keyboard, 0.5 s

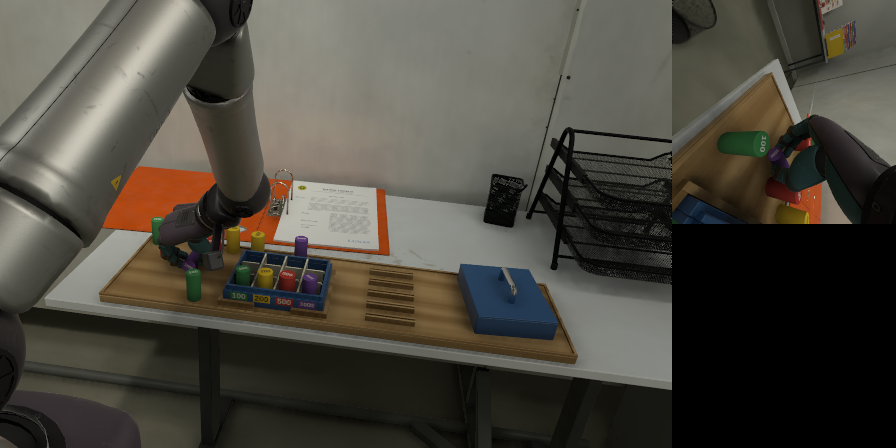R -214 500 839, 3 85 52, -100 -1 7, 18, tips 16 29 124, 24 62 126, 6 61 125, -10 42 56, -22 41 51. Base. Camera 538, 4 44 90, 100 -8 0

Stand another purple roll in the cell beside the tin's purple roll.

> d1 r43 s1 k6 e3 j4 x16 thumb 0 3 -1 index -1 -2 -1
